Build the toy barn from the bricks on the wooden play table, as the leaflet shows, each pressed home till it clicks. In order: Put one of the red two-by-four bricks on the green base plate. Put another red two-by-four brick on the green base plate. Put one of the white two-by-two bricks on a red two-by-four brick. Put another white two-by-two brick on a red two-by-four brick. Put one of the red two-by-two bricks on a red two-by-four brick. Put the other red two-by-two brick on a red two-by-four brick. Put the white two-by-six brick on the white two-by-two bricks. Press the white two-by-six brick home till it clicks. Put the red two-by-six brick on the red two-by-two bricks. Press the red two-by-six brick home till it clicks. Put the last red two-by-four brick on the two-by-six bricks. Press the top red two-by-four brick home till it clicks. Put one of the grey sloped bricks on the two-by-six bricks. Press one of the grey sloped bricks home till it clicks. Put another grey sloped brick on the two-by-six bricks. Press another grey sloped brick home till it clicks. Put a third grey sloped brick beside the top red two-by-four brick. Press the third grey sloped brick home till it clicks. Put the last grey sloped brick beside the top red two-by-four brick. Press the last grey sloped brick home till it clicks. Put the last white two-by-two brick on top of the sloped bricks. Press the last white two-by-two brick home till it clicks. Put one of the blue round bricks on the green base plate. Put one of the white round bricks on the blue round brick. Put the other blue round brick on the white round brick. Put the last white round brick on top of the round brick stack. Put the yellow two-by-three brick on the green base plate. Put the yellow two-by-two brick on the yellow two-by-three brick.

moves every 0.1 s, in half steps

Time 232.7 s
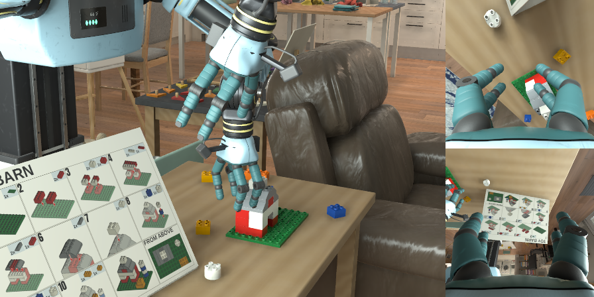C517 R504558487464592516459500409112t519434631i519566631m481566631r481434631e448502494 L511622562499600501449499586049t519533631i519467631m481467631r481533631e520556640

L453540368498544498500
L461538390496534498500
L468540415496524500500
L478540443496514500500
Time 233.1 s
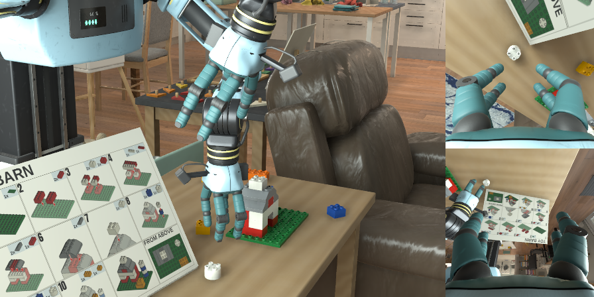C517 R504558487465592516459501409112t519434631i519566631m481566631r481434631e448502494 L505629543500600501466499594049t519533631i519467631m481467631r481533631e512557619

L487538469
L496530490
hold
hold
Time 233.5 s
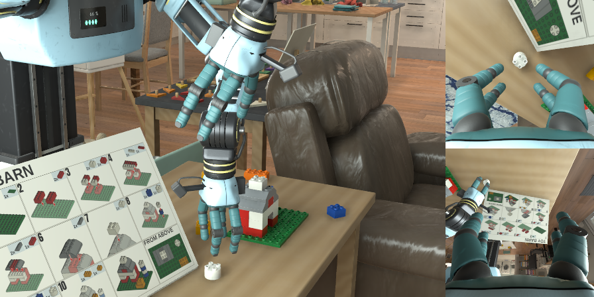C517 R504558487464592516459501409112t519434631i519566631m481566631r481434631e448502494 L504633540500600500468500595049t519533631i519467631m481467631r481533631e508558615

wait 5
L500500504
hold
hold
hold
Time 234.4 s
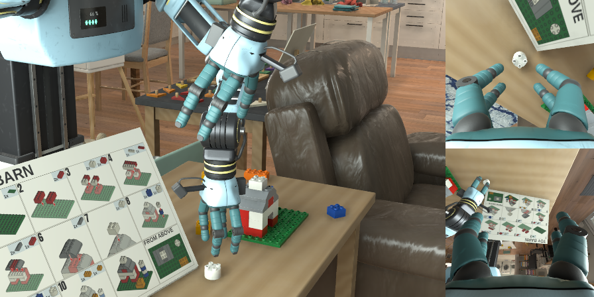C517 R504558487464592517459501409112t519434631i519566631m481566631r481434631e448502494 L504634541500600500467500595049t519533631i519467631m481467631r481533631e508558615

L502510504
L504522504
L506540504
L506550506500498500500
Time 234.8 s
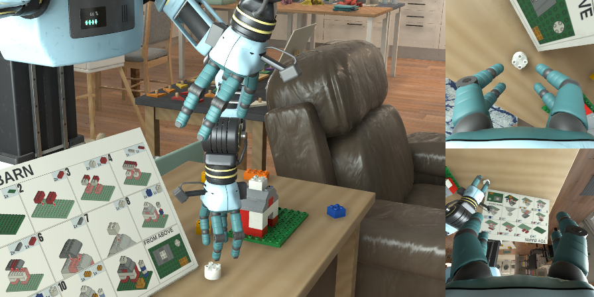C517 R504558487464592516459501409112t519434631i519566631m481566631r481434631e448502494 L505637541500600500467500595049t519533631i519467631m481467631r481533631e507559614

L504552504
L502548504t500496500i500504500m500504500r500496500
L500536504t500493499i500510499m500510499r500490499
L500524502t500496500i500504500m500504500r500496500
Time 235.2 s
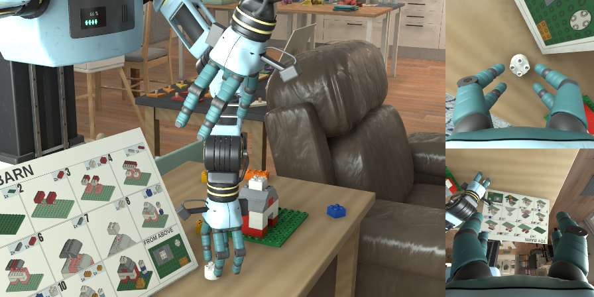C517 R504558487464592516459501409112t519434631i519566631m481566631r481434631e448502494 L506646541499600500466499594042t519529631i519471631m481471631r481529631e503561612

L500514504t500488500i500511500m500512500r500488500
Lt500495499i500507499m500507499r500493499
Lt500484494i500525491m500525491r500475491
L498498502t500501500i500499500m500504500r500496500
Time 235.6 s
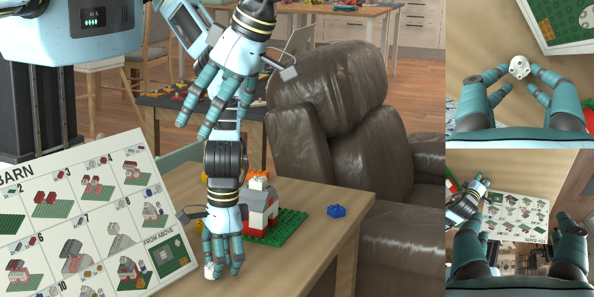C517 R504558487464592516459501409112t519434631i519566631m481566631r481434631e448502494 L506647541500600500467500594027t519522630i519479630m481483629r481517629e502562612

Lt500497500i500506499m500502500r500498500
Lt500485496i500524491m500513495r500487495
Lt500473488i500540478m500531481r500469481
L500496502t500470485i500543473m500533477r500467477
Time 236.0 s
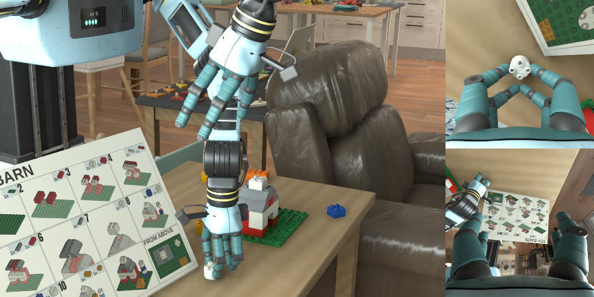C517 R504558487464592517459501409112t519434631i519566631m481566631r481434631e448502494 L506647541500600500467500594025t519521630i519480630m481495626r481505626e502562612

L500482502i500542475m500526482r500474482
L500462504t500473487i500540476m500523484r500477484
L500430506t500474489i500538479m500522486r500478486e539478520
L503402514t500475490i500537480m500521487r500479487
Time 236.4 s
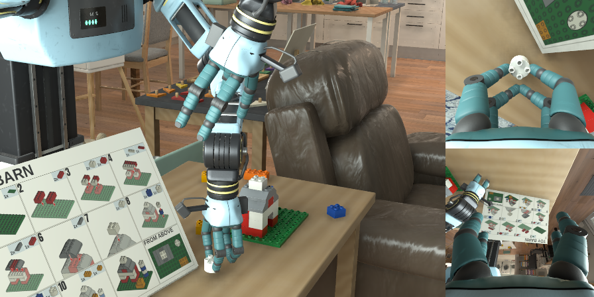C517 R504558487464592517459501409112t519434631i519566631m481566631r481434631e448502494 L506642541500600500466500594024t519520630i519479630m481495626r481505626e505561614

L512384537t500476490m500520488r500480488
L523382563t500477490i500536481m500519488r500481488
L536402596t500478491i500534483m500518489r500482489
L545426622502498500500i500533484m500517490r500483490
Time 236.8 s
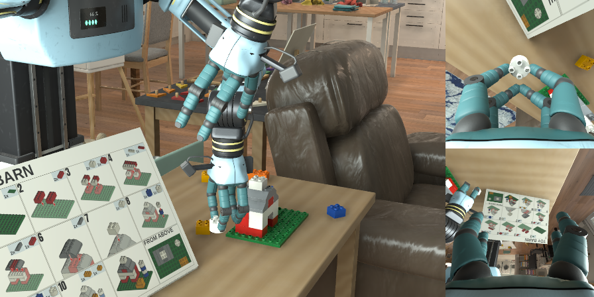C517 R504558487464592517459501409112t519434631i519566631m481566631r481434631e448502494 L509624549500600499467501594025t519520630i519479631m481495626r481505626e516556626

L550450638t500479492m500516491r500484491e551472632
L554462644t500480492i500532485e538468638
L554468646m500515491r500485491e526462639
L554470646i500531486m500515492r500485492e514458639
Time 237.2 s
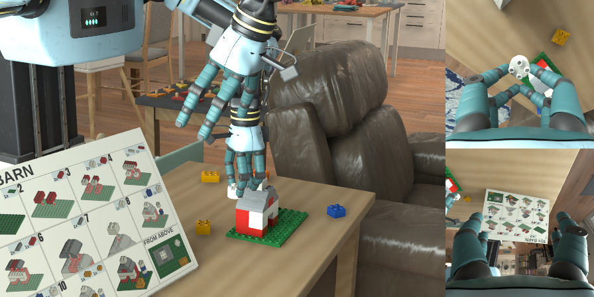C517 R504558487464592517459501409112t519434631i519566631m481566631r481434631e448502494 L518616572501600499466501594025t519520630i519479631m481495626r481505626e523551649

L554472646t500481493m500514492
L554472646502498502500
L554474648
L554482646i500530486r500486492
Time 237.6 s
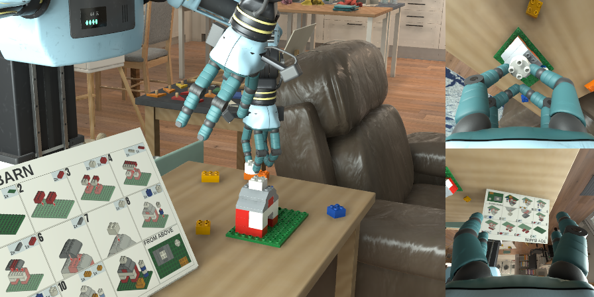C517 R504558487464592517459501409112t519434631i519566631m481566631r481434631e448502494 L527612596500600499465501594025t519520630i519479631m481495626r481505627e522543673

L550510636502498500500m500513492r500487492
L543540620m500513493
L530568585t500482494i500530487
L518580551r500487493
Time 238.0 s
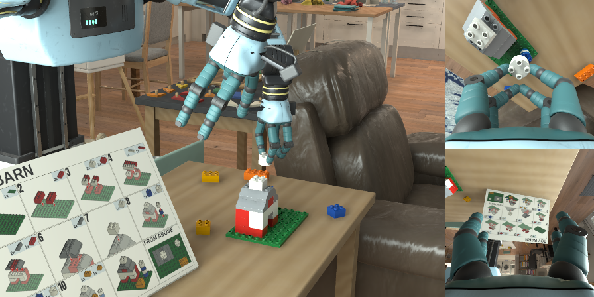C517 R504558488464592516459500409112t519434631i519566631m481566631r481434631e448502494 L534616617500600499465501593025t519520630i519479631m481495626r481505626e516536688

L505574522
L500558508
L498536502i500528487m500512493r500488493
L498522502
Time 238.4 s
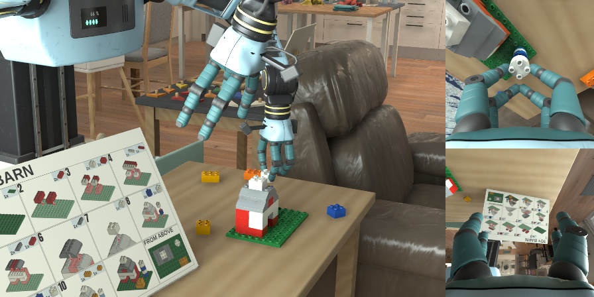C517 R504558487464592516459500409112t519434631i519566631m481566631r481434631e448502494 L535627619500600500464500593025t519520630i519479631m481494626r481505627e515540687

hold
Lt500483494i500527488m500511494r500489494
hold
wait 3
L496498498
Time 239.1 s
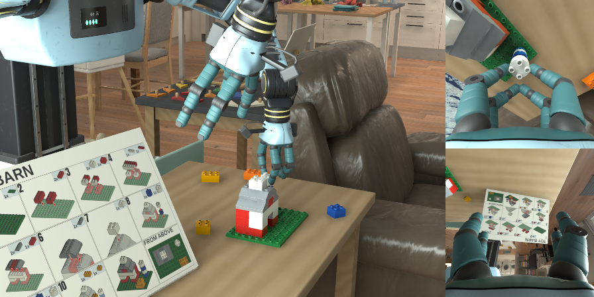C517 R504558487464592516459500409112t519434631i519566631m481566631r481434631e448502494 L535628620500600500464500593025t519520630i519479631m481494627r481505627e515540686

hold
hold
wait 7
L498502502
L498506502498502500500
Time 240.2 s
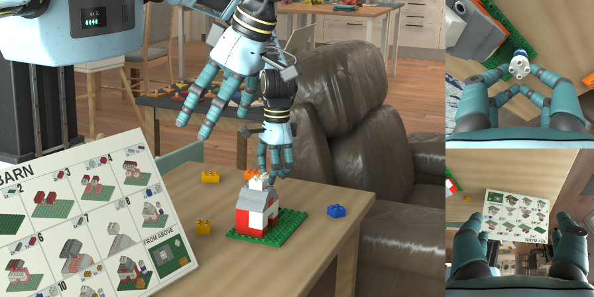C517 R504558487464592516459500409112t519434631i519566631m481566631r481434631e448502494 L535628619500600500464500593025t519520630i519479631m481494627r481505627e515540686

L498508502
L498508502
L498508502
L498506502
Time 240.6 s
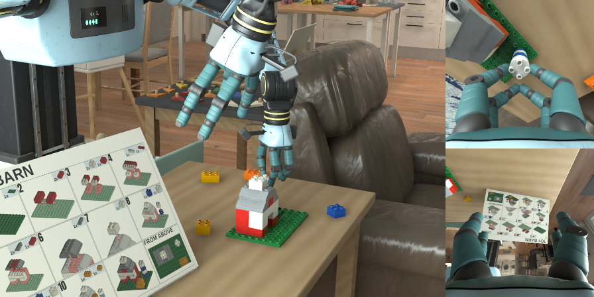C517 R504558488464592516459500409112t519434631i519566631m481566631r481434631e448502494 L535630620500600499465501594025t519520630i519479631m481494627r481505627e515541686

L498508500
L498508500
L498510500
L498514500
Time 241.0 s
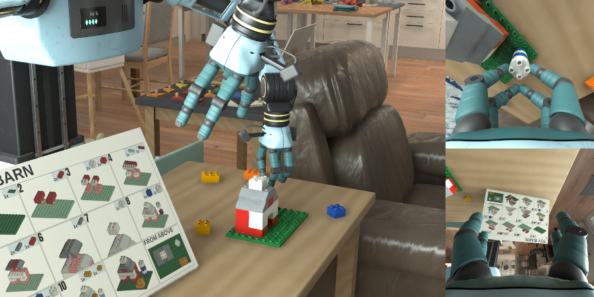C517 R504558488464592516459500409112t519434631i519566631m481566631r481434631e448502494 L535631620500600499465501594025t519520630i519479631m481494627r481505627e515541686

L498516500
L498516500
L498506500
L498500500
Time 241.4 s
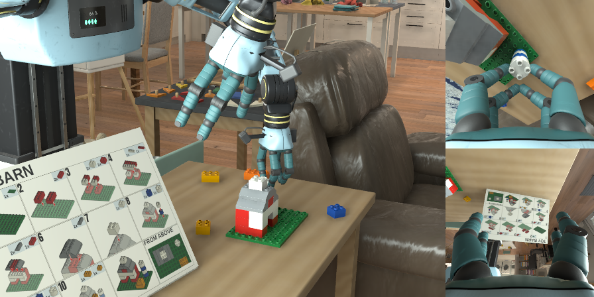C517 R504558487465592516459500409112t519434631i519566631m481566631r481434631e448502495 L535632620500600498465501594025t519521630i519479631m481494627r481505627e515542686

hold
L498500500
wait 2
Lt500491497i500514495m500506497r500494497
Lt500501500i500501500m500499500r500499500
Lt500502500i500498500m500498500r500502500
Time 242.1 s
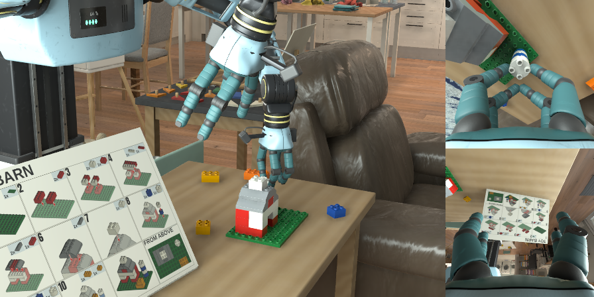C517 R504558487464592516459500409112t519434631i519566631m481566631r481434631e448502495 L535632620500600499465501594028t519522631i519478631m481493627r481506627e515542686

Lt500504500i500496500m500496500r500504500
Lt500508500i500492500m500487502r500514502
Lt500508500i500492500m500484503r500517503
Lt500502500i500497500m500485503r500515503
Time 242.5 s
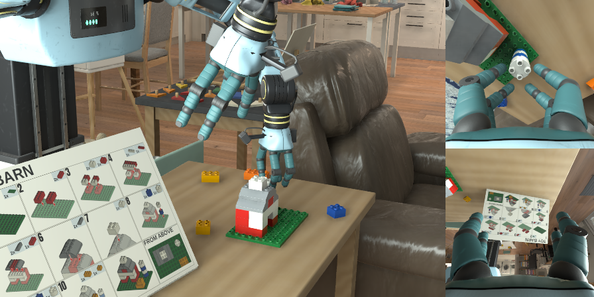C517 R504558487464592516459500409112t519434631i519566631m481566631r481434631e448502494 L535632620500600499465501594043t519530631i519471631m481481629r481519629e515542686

Lm500490502r500510502
L498488500r500506501
L498472500m500497501
L494446508t500505501i500496501m500493501r500507501
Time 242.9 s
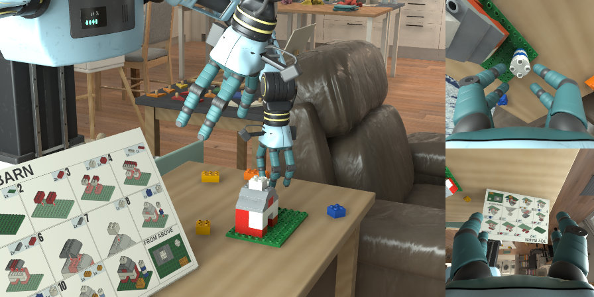C517 R504558487464592516459500409112t519434631i519566631m481566631r481434631e448502494 L535629619500600499465501594041t519528631i519471631m481473631r481527631e515541686

L483420521500502500500i500496500
L462416548502508500500t500504500
L439434581502514500500
L419466609502520500500i500499500
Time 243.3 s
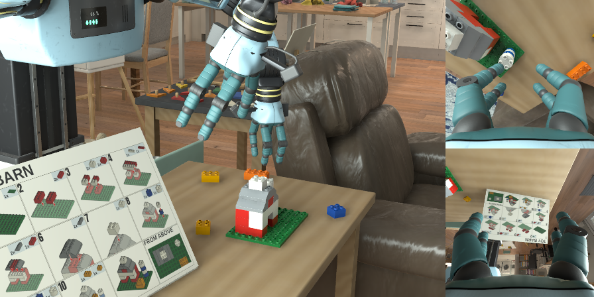C517 R504558487464592517459500409112t519434631i519566631m481566631r481434631e448502494 L529617628501600499470501595049t519533631i519467631m481468631r481532631e511532695

L407492622502522502500r500501500
L403506628502524502500
L400512630502524502500
L401514628502524502500e424408543
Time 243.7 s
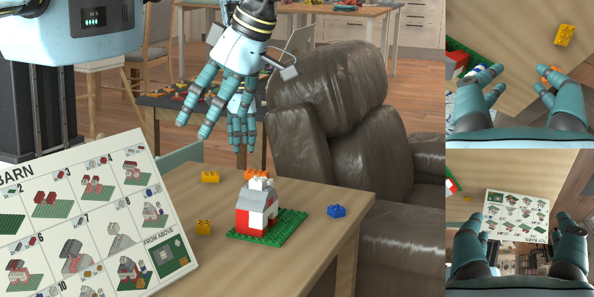C517 R504558488464592516459500409112t519434631i519566631m481566631r481434631e448502495 L513618649501600499483501599049t519533631i519467631m481468631r481533631e499517706

L403514626502522502500e429416529
L409520616502522502500
L420534603502520502500
L439548578502516500500
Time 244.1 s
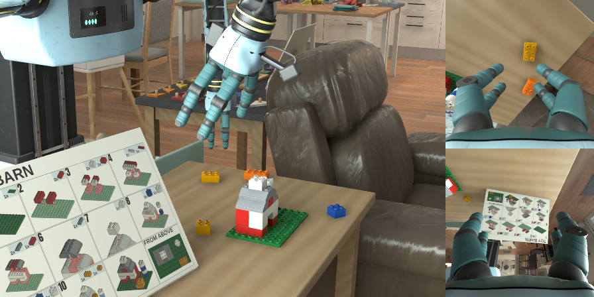C517 R504558488464592516459500409112t519434631i519566631m481566631r481434631e448503495 L499623668500600500495500600050t519533631i519467631m481468631r481533631e489505710

L462560548500510500500
L479560525
L490550510
L496532502
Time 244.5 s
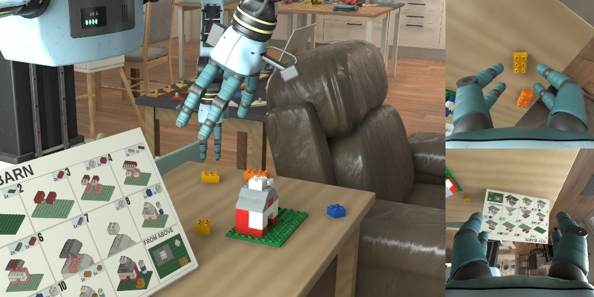C517 R504558488464592516459500409112t519434631i519566631m481566631r481434631e448503495 L495632673500600499499501600050t519533631i519467631m481468631r481533631e491509710

L498516500502500500500
hold
hold
hold
L498510500
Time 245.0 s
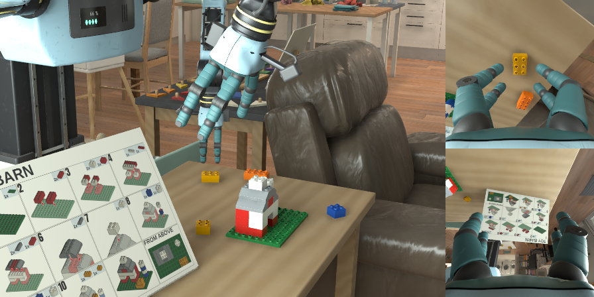C517 R504558488464592516459500409112t519434631i519566631m481566631r481434631e448502495 L495634673500600500499500600050t519533631i519467631m481468631r481533631e492511709

L496524500
L496542500500502500500
L496552502
L498554502
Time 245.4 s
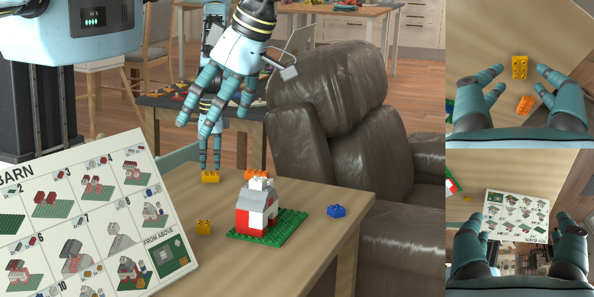C517 R504558488464592516459500409112t519434631i519566631m481566631r481434631e448503495 L495640673500600500499500600050t519533631i519467631m481468631r481533631e495517708

L498548500t500496500i500504500m500503500r500496500
L496536500t500493499i500510498m500511498r500489498
L496524500t500496500i500504500m500505500r500495500
L496514500t500489500i500512500m500512500r500488500
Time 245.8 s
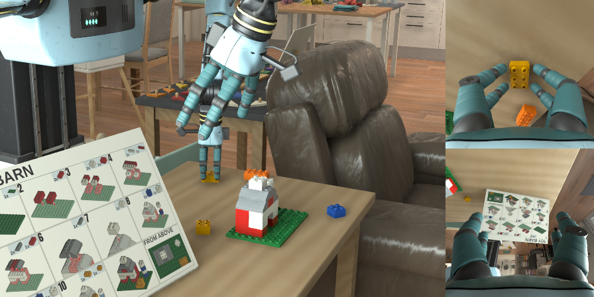C517 R504558488464592516459500409112t519434631i519566631m481566631r481434631e448502495 L495647673500600500499500600038t519528630i519473630m481474631r481526631e498523706

Lt500493500i500506500m500505500r500495500
Lt500489497i500518495m500518495r500482495
Lt500480492i500532485m500533484r500467484
Lt500471485i500543472m500544471r500456471
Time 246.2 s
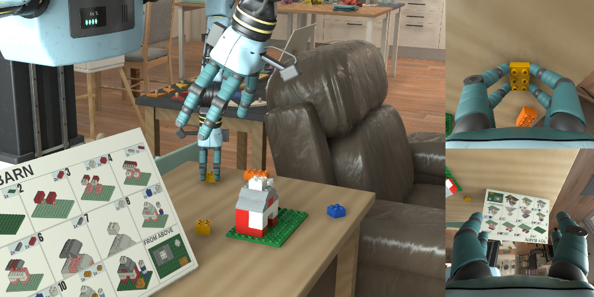C517 R504558488464592516459500409112t519434631i519566631m481566631r481434631e448502495 L495648673500600500499500600026t519521630i519479630m481479631r481521631e499524706

L498496500t500472486i500542473m500543472r500457472
L498482500
L500464496t500474487
L515442481500496500500
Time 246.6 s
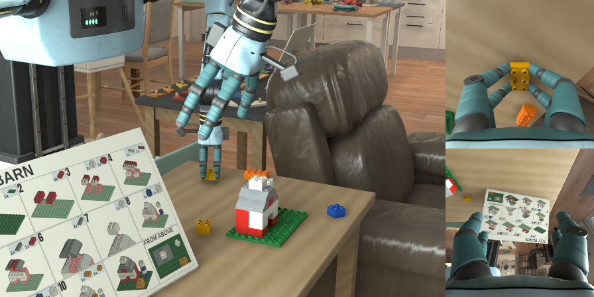C517 R504558488464592516459500409112t519434631i519566631m481566631r481434631e448503495 L495645673500600500499500600024t519520629i519479630m481480631r481520630e498522707

L530426459500490500500
L555428428500476500500
L572438405500462500500
L585448387498452500500
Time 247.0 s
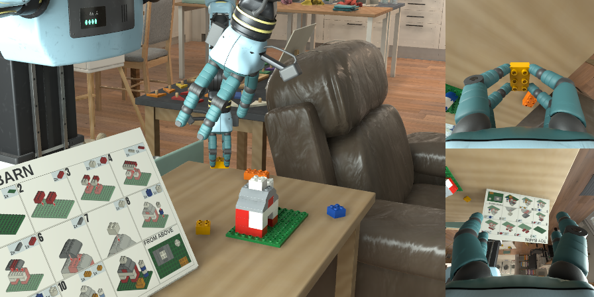C517 R504558488464592516459500409112t519434631i519566631m481566631r481434631e448503495 L503634664500600501488499599024t519520629i519479630m481480631r481520630e496517708

L589450382498448500500
L591452380498446500500
L591452380500446500500
L591452382500446498500
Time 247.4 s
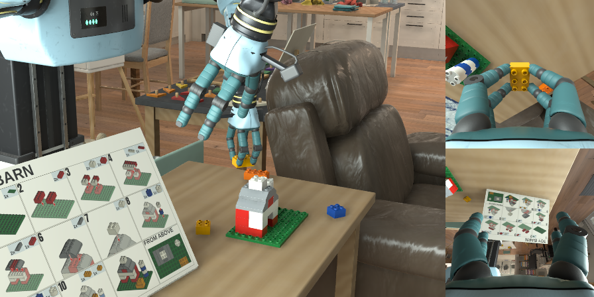C517 R504558488464592516459500409112t519434631i519566631m481566631r481434631e448502495 L519626644499600500459500591024t519520629i519479630m481480631r481520630e503524703

L591450382500446498500e565548435
L591450382500446498500
L591456382500446498500
L589476384500446498500
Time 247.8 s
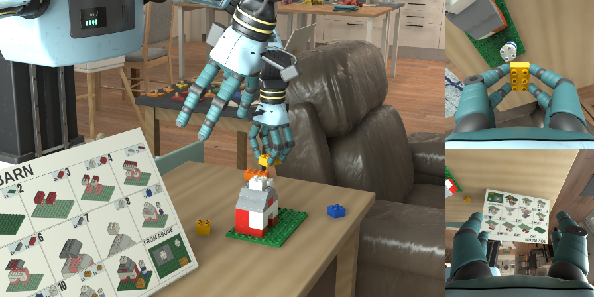C517 R504558488464592516459500409112t519434631i519566631m481566631r481434631e448503495 L534618625499600501432499574024t519520629i519479630m481480631r481520630e514532691

L583504389498446498500
L564552413498448498500
L540592444498454498500
L519612473500464498500
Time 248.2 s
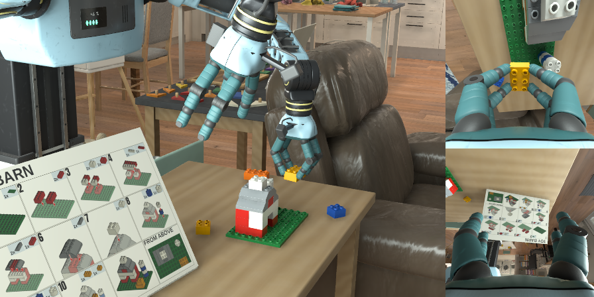C517 R504558487464592516459500409112t519434631i519566631m481566631r481434631e448502494 L547624609499600500413499550024t519520629i519479630m481480631r481520630e522541676

L506606492498478496500e500544454
L500586502
L498564504498496496500
L496542506
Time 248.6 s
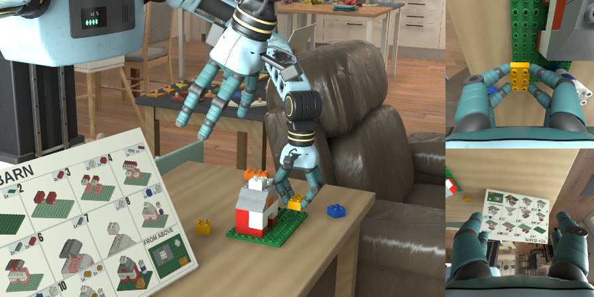C517 R504558487464592516459500409112t519434631i519566631m481566631r481434631e448502494 L548639607499600500409499541024t519520629i519479630m481480631r481520630e521547669

L496526504
hold
hold
hold
